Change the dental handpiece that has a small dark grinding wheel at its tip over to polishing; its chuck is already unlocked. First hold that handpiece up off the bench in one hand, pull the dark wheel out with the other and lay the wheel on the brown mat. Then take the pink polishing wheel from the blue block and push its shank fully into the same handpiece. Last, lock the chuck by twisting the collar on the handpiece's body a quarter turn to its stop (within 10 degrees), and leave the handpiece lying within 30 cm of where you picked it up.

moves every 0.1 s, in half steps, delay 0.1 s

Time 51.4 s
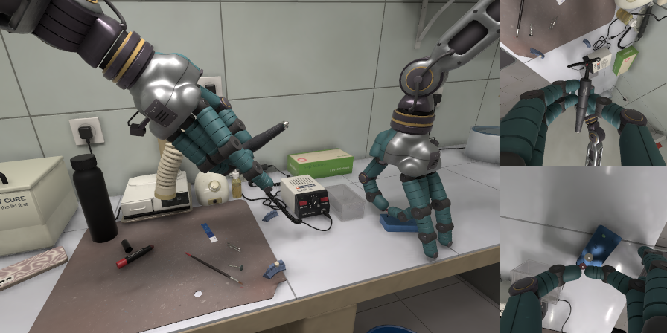C522 R588602403497600506544507410006t500481707i537631729m500515710r463643723e642435337 L495543383566567534494459591020t500524732i537480734m500476733r463376732e412456248

Rt500493500i500515491m500508500r500510493
Ri500522487m500507501r500515489
Ri500524484r500516487
Ri500518486r500512490
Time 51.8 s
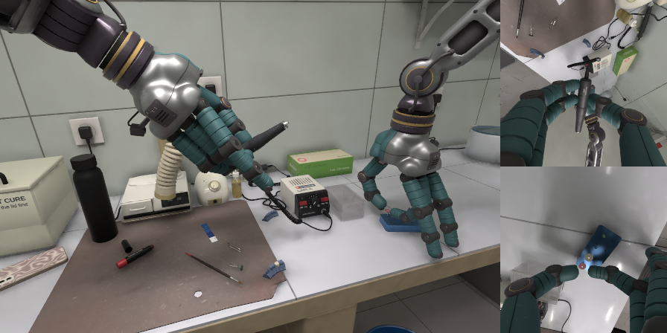C522 R588602403497600506544507410019t500474707i537648720m500522710r463653716e642435337 L495543383566567534494459591020t500524732i537480734m500476733r463376732e412456248

Ri500512490r500508494
Rm500501500r500505496
Ri500504497
hold
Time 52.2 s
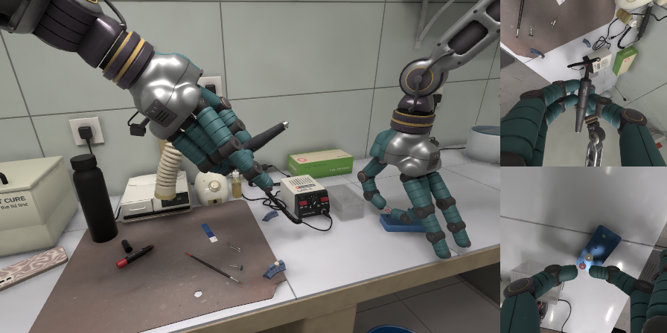C522 R588602403497600506544507410022t500473707i537663708m500523710r463663707e642435337 L495543383566567534494459591020t500524732i537480734m500476733r463376732e412456248

R503496499i500501499
R504496500
R508498501
R508498501
